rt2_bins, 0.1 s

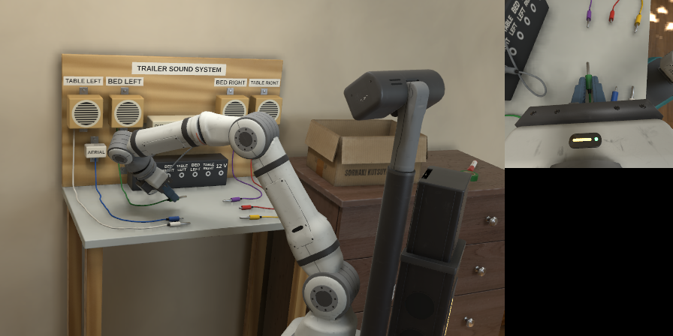R 581 -133 52, -31 -63 -72, -90 44 0, 12. Base. Camera -257 1293 686, 37 -88 -31, -91 -41 9

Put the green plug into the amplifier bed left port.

0 127 120 130 128 128 141 255 128 128 128
